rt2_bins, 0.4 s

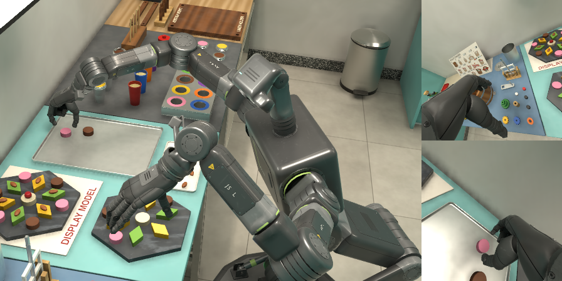R 676 -433 51, -1 0 -100, 94 -34 -1, 32, tips 15 14 124, 15 79 125, 6 44 74, -10 40 66, -21 39 59. L 546 287 300, 0 0 -100, -100 0 0, 96, tips 15 12 123, 21 -106 124, 4 -106 125, -13 -107 122, -28 -104 102. Base. Camera 687 1130 1139, -25 -76 -60, -96 26 7

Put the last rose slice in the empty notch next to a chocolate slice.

0 128 129 128 128 128 128 170 128 128 128 128 128 128 128 128 128 128 128 128 128 128 128 128 128 128 128 128 128 0 128 128 128 128 128 128 128 128 128 128 128 128 128 128 128 128 128 128
